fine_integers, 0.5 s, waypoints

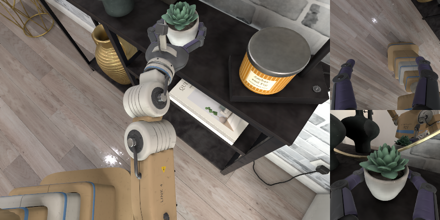R 477 -543 872, 92 -37 -17, -37 -93 0, 74, tips 0 -44 146, 0 47 147. L 459 279 1013, -3 0 -100, 0 -100 0, 126, tips 0 75 146, 0 -74 147. Camera 95 -514 1253, 39 6 -92, -7 -99 -10
47680,-54332,87248,21905,-4191,18461,7419,0,-4422,14599,0,4658,14676,45887,27870,101339,-31383,24,526,12610,0,7455,14602,0,-7407,14654

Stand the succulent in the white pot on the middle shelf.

45169,-44917,88782,21824,-4445,18288,5929,0,-2688,14409,0,1862,14280,45867,27888,101327,-31386,25,525,12610,0,7455,14602,0,-7407,14654
